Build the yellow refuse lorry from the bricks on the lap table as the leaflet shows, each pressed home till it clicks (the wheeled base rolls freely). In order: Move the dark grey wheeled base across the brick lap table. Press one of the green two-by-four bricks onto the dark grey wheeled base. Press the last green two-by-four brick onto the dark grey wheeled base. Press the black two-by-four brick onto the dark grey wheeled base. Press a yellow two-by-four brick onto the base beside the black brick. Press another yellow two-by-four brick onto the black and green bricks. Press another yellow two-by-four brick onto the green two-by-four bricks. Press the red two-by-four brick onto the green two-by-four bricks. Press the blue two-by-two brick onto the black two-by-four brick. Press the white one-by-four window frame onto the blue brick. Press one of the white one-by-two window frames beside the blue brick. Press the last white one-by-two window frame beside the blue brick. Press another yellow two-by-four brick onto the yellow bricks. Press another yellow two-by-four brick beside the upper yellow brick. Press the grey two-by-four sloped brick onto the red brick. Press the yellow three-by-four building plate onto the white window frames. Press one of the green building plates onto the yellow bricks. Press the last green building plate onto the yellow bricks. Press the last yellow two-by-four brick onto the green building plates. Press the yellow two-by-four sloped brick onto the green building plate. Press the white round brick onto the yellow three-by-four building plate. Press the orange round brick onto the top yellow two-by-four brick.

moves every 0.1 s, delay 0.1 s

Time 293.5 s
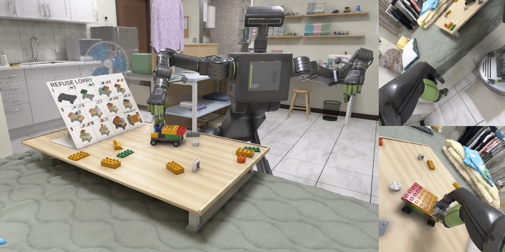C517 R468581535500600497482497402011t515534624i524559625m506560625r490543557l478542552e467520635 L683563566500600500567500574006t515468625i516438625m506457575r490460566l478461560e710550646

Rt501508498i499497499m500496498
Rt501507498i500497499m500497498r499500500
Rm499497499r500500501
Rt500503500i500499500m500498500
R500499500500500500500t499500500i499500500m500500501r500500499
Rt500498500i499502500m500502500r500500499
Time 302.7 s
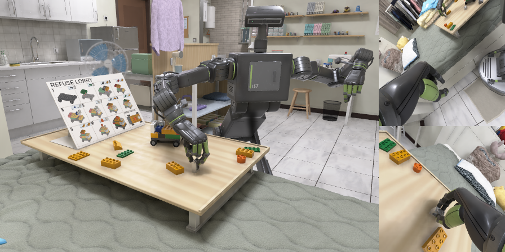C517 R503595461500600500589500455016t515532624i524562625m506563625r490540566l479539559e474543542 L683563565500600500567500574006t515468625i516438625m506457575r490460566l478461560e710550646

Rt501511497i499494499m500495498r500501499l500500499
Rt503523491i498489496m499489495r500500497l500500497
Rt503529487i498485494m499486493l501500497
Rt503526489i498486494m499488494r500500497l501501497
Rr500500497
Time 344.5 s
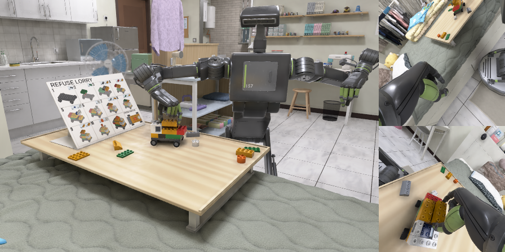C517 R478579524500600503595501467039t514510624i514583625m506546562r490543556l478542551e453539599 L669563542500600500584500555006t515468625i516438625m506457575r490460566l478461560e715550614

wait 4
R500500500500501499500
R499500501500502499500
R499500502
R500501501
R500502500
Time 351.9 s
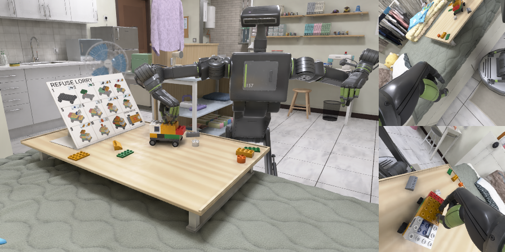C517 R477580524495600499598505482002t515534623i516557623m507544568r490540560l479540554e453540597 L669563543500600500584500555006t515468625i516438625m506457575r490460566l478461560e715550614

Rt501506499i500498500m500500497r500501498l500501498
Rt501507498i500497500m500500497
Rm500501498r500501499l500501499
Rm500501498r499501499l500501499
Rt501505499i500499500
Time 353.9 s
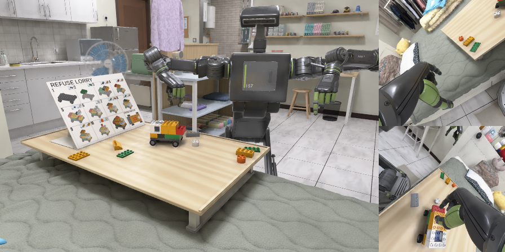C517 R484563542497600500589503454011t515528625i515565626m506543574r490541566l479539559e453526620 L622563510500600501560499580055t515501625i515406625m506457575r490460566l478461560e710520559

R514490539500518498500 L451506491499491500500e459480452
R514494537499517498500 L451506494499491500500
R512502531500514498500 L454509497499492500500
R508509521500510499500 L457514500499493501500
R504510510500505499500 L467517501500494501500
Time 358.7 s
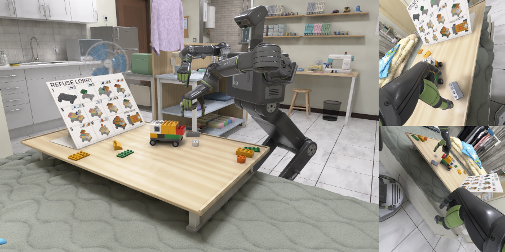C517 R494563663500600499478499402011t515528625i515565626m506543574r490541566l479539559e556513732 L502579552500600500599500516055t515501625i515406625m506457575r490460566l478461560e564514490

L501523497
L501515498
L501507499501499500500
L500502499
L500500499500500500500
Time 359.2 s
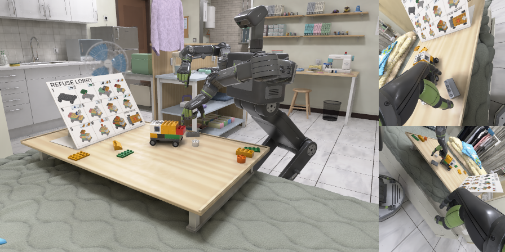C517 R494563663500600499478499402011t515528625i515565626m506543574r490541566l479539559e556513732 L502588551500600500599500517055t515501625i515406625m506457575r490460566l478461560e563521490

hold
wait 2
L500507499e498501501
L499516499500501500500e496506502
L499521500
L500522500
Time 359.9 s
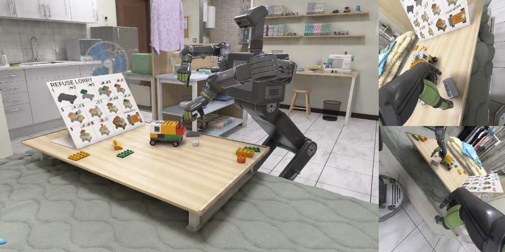C517 R494563663500600499478499402011t515528625i515565626m506543574r490541566l479539559e556513732 L501591551500600500599500516055t515501625i515406625m506457575r490460566l478461560e562522490

L500518499
L501513499
L501507499
hold
hold
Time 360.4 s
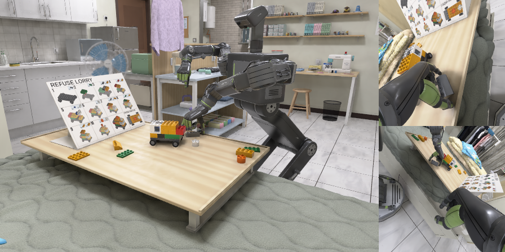C517 R494563663500600499478499402011t515528625i515565626m506543574r490541566l479539559e556513732 L501600552500600500599500516055t515501625i515406625m506457575r490460566l478461560e561528490

Lt501496500i500505500
hold
Lt500497500i500504500
Lt500497500i500505500
Lt500497500
Lt500497500i500504500
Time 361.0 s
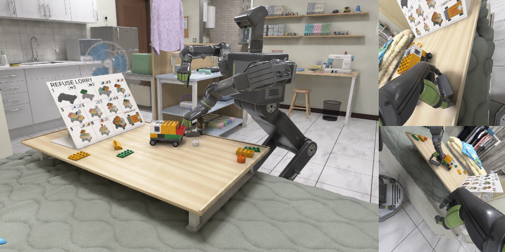C517 R494563663500600499478499402011t515528625i515565626m506543574r490541566l479539559e556513732 L501600551500600500599500516046t515496625i515413626m506457575r490460566l478461560e561528490

Lt500497500i500505500
Lt500497500
Lt500497500i500505500
Lt500496500i500505500m500500499r500500499l501500499
Lt500484499i501516498m500500497r500500497l501500498
L500499500t501473497i502526495l501500497
Lt502471496i503528494m500500497r500500497
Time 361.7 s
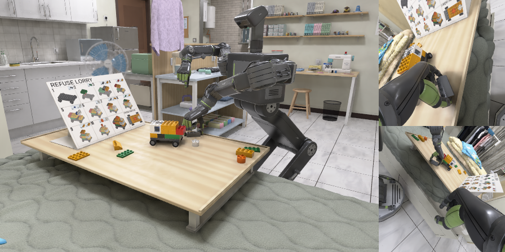C517 R494563663500600499478499402011t515528625i515565626m506543574r490541566l479539559e556513732 L501600551500600500599500516040t515493625i515419625m506457573r490460565l479461559e561528490

Lt502469495i503530493m500500497r500500497l501500497
Lm500500497r500500497
Lm500500497r500500497l501500498
Lm500500497r500500497l500500498
R500498498
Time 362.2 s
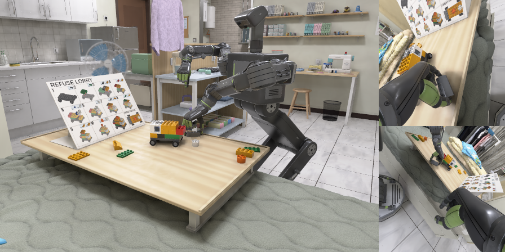C517 R494563663500600499478499402011t515528625i515565626m506543574r490541566l479539559e556513732 L501600552500600500599500516039t515491625i515419625m506457569r490460561l479461555e561528490

R499490490499500499500 Lm500500497r500499497l500499498
R497483480498500499500t500502500i500498500
R494485466497499498500t500508498i501491498m500500499
R492491454495498497500t500503500i500497500m500501500 L500498498500501500500m500499498r499499499l500499499
R491497448495499496500t501509498i502490497m500500499r500500499l500500499 L499488497500504500500
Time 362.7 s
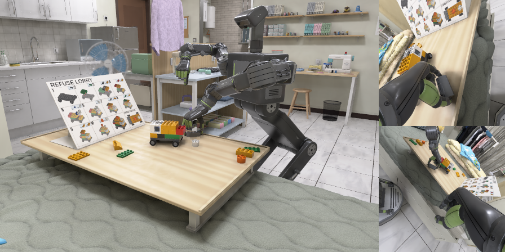C517 R493558657501600497478498402009t515529624i515564626m506543574r490541566l479539559e548514732 L501600552500600500599500516039t515491625i515419625m506456565r490459557l479460552e561528490

R491500447494499496500t500498500i500501500m500500501r500500501l500500501 L498476496500507500500
R492502447494499497500t499498501i499503501 L498472493500511500500m500499499r500498499l500499499e515477494
R492502447494499497500t499496501r500500501 L498473492500516500500
R491502447494499497500 L497477491500518500500
R491502448494499497500i500501500l500500499 L497481490500518500500
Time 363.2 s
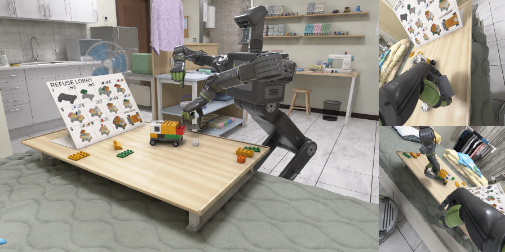C517 R488558626510599487481489402005t515532624i515561626m506544575r490541566l478539560e514529723 L500589549500600499600500498040t515491625i515419625m506455563r490457556l478458551e567519488

R492502448495499497500 L497483490500518499500
R492502448495499497500 L497484491500518499500
R492502447494499497500e469522455 L497484491500518500500
R493502448494499497500 L497485491500518501500
R493502448494499497500 L498487491500519500500
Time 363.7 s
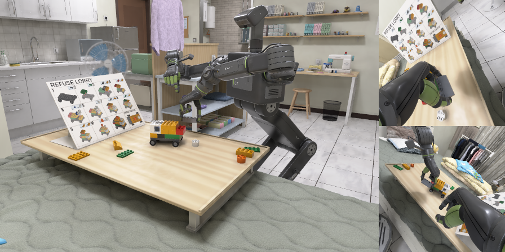C517 R482560596517596477483480404006t515532624i516561626m506544575r490541566l478539559e489549699 L498580544501600499593499464040t515491625i515419625m506455563r490457556l478458551e575513485

R492503448494499497500 L498488491500519500500
R491503449495499497500 L497488491500518500500
R492503449495498497500 L497488491500518500500
R492502449494498497500 L498488492500519500500
R491503449494499497500 L498489492499519500500
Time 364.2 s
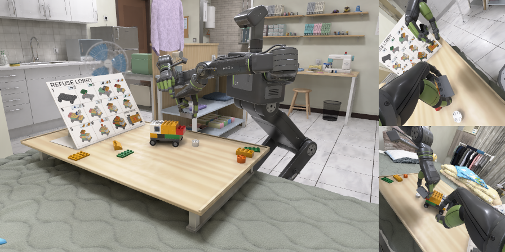C517 R478562567525592469484472405006t515532624i516561626m506544575r490541566l478539559e480556672 L496573539500600499576500435040t515491625i515419625m506455563r490457556l478458551e577516484

R491504449494499497500 L497489493499519500500
R492504450494499497500 L497491492500518500500
R492509454494499497500 L497494492500518500500e489504504
R493514459495500497500 L497497492499518500500
R494517472496500498500 L497499493499518500500
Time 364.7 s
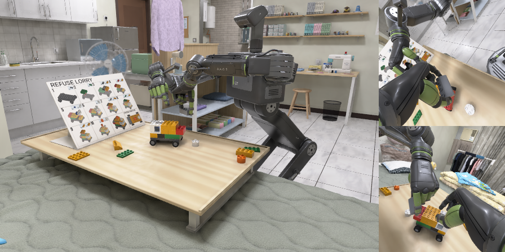C517 R473564539532586461484464408006t515532624i516561626m506544575r490541566l478539559e479560647 L494568534499600499548500412040t515491625i515419625m506455562r490457556l478458551e573520485

R496516485 L497500493500518500500
R498509495 L497499493500519500500
R499502500 L497499493499519500500t501470495
L497499492499518500500
R500499502 L497501492500518500500e483501510
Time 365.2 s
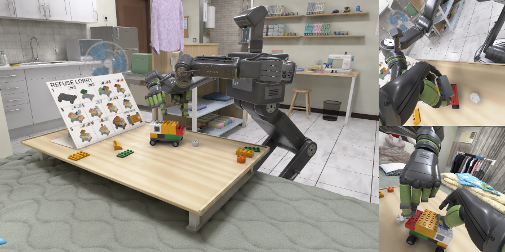C517 R471571530534584458484461409006t515532624i516561626m506544575r490541566l478539559e482563639 L491568530498600499515499401040t515491625i515419625m506455562r490457556l478458551e565523488

L497505493500517500500
L497510494499515500500
L498515496499511500500
L500515498499507500500
L501509499
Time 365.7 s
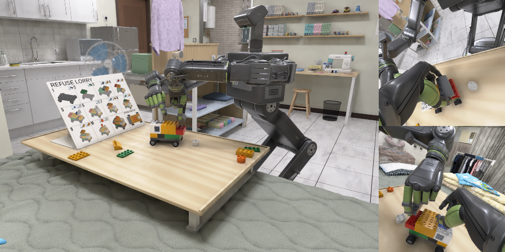C517 R471571530533584458484461409006t515532624i516561626m506544575r490541566l478539559e482563640 L490573526497600500485499401040t515491625i515419625m506455562r490457556l478458551e557526493

hold
hold
hold
L500499501500500500500
hold
hold
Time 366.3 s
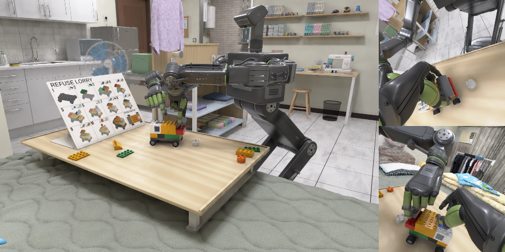C517 R471571530533584458484461409006t515532624i516561626m506544575r490541566l478539559e482563640 L489575525497600499483499401040t515491625i515419625m506455562r490457556l478458551e556527493

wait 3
R501498502 L501498502
L501498503
hold
hold
R501499501
R501500501
R502508501499500500500 L500503503501500500500
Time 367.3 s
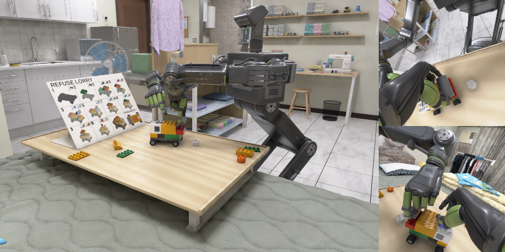C517 R471571530533584458484461409006t515532624i516561626m506544575r490541566l478539559e482563640 L489575526497600499483499401040t515491625i515419625m506455562r490457556l478458551e556527493

R502517501 L499508506502501499500
R501518500 L498511505
R501514500500499500500 L499510502
R501508501 L501506501
R501503501500500500500
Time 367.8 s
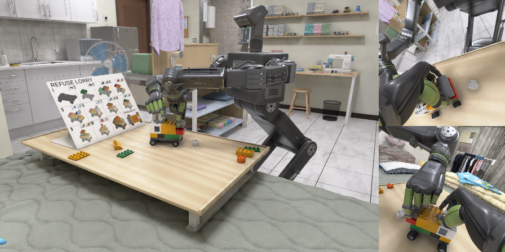C517 R472578530534584457484460410004t515533624i516561626m506544575r490541566l478539559e484567640 L489580527498600501482501402040t515491625i515419625m506455562r490457556l478458551e555530494

Rt499497501
hold
Rt498496501
hold
Rt497495501
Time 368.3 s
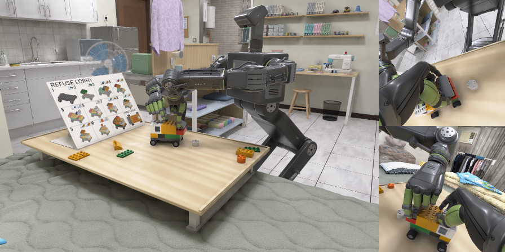C517 R472578530534584457484460410003t517534624i516561626m506544575r490541566l478539559e484567640 L489580528498600501482501402040t515491625i515419625m506455562r490457556l478458551e555530494

hold
Rt497494502
Rt496494502
Rt496493502 L500499500
Rt496493501 L500500500
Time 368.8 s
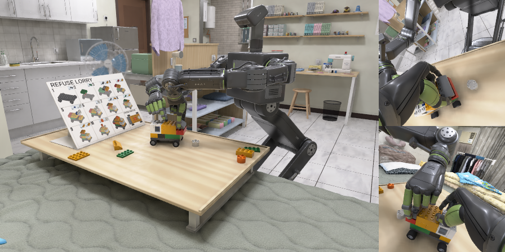C517 R472578530534584457484460410004t516534624i516561626m506544575r490541566l478539559e484567640 L489580528498600501482501402040t515491625i515419625m506455562r490457556l478458551e555530494

L500501499499500500500
Rt496493501
Rt497492501 L500500500
L500500501
Rt497492501 L500501501
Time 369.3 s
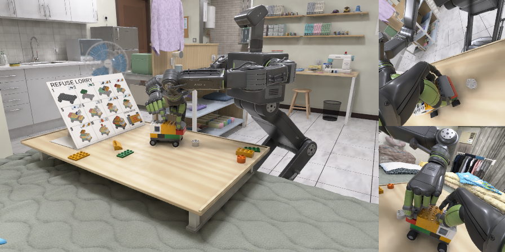C517 R472578530534584457484460410004t515534624i516561626m506544575r490541566l478539559e484567640 L488581527498600500482500402040t515491625i515419625m506455562r490457556l478458551e554530495

L501502501
Rt497492501 L501504500
Rt497491501 L501506499
L501507499
L501507499
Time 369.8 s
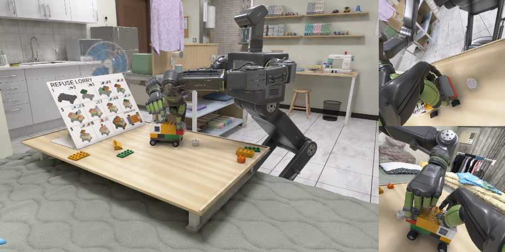C517 R472578530534584457484460410004t515533624i516561626m506544575r490541566l478539559e484567640 L488582527498600500482500402040t514491624i515419625m506455562r490457556l478458551e554531495

hold
Rt498490502 L501507499
hold
hold
L500503499t500483499i502517498
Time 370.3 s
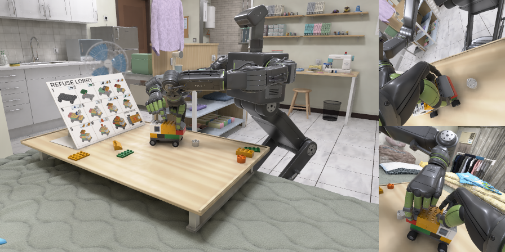C517 R472578530534584457484460410004t514533624i516561626m506544575r490541566l478539559e484567640 L488582527498600501482500402040t514491624i514419625m506455562r490457556l478458551e554531495

Rt498489501e500501500 L500500499t500498500i500502500e499497501
L500500500500500500500t500502500i500498500
Lt500504500i500497500
Rt499489502 L501500500t500507500i500493500m500501502r500501502l500501501
L501497500t500505500i500492500m500502506r500502504l500501504
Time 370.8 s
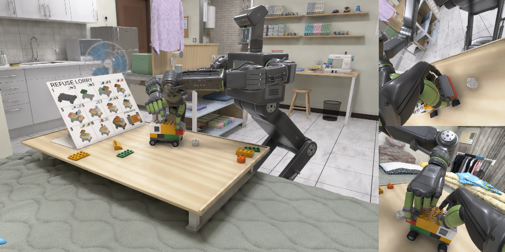C517 R472578530534584457484460410005t515532624i516561626m506544575r490541566l478539559e484567640 L488582527498600501482500402044t514494624i514416625m506455562r490457556l478458551e554531495

L501490501t501501500i501495500m500502507r500501503l500501503
L500483501t501494500i501507500m500500509r500501508l501502507
Rt497490502 L500481500t500489500i500513500r500501507
L501484500t500489500i500513500
L501491500t500489500i500512500m500500501
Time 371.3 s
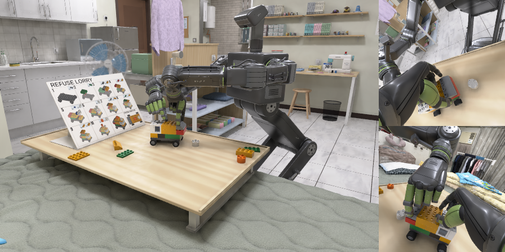C517 R472578530534584457484460410006t516532624i516561626m506544575r490541566l478539559e484567640 L488576527498600501482500402041t515492625i515417625m506456573r490460565l479461558e554528495

L501497500501500499500t500490500i500512500
Lt500491500i500512500
Lt500491500i500505500
Lt500490500i500505500
Rt497490502 Lt501494498i501508498r500500499
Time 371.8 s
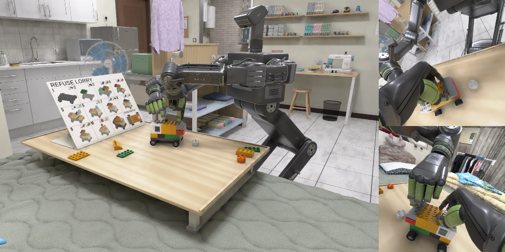C517 R472578530534584457484460410005t516532624i516561626m506544575r490541566l478539559e484567640 L488574526499600502482501402017t515477625i515434625m506456574r490460566l479461559e554528495

Rt496490502 Lt500497500i500503500r500501500
Lt501493498i501506498r500500499
Rt496489501 Lt501483495i502514495m500500497r500500497l500499498
Lt500499500i500501500m500500501r500499500l500499500
Lt500495499i500505499m500500499r500500499l500500499
